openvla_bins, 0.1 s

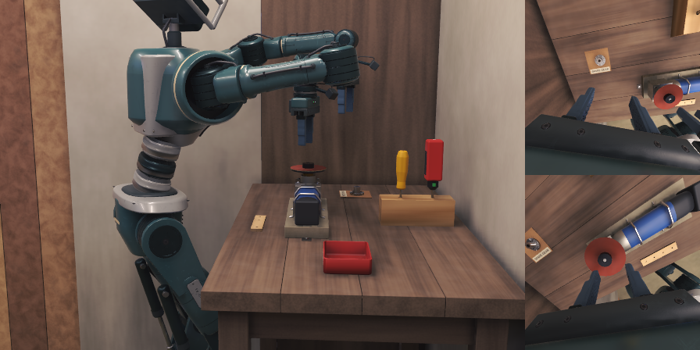R 121 -98 1809, 0 98 19, -40 18 -90, 46. L 256 -203 1983, 1 98 18, -45 16 -88, 62. Base. Camera 448, 0 -98 -18

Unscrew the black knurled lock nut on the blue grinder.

127 128 128 128 128 128 106 128 128 128 128 128 128 144 128 128 128
